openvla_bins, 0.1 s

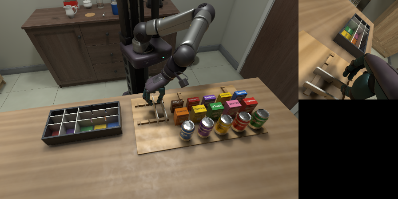R 24 8 727, 3 67 74, -99 14 -9, 18, tips 15 30 125, 23 63 126, 6 63 126, -10 40 66, -22 39 59. Base. Camera 623, -3 -67 -74

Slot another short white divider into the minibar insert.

128 131 132 128 128 128 15 128 128 128 128 128 128 128 128 128 128 128 128 128 128 128 128 128 128
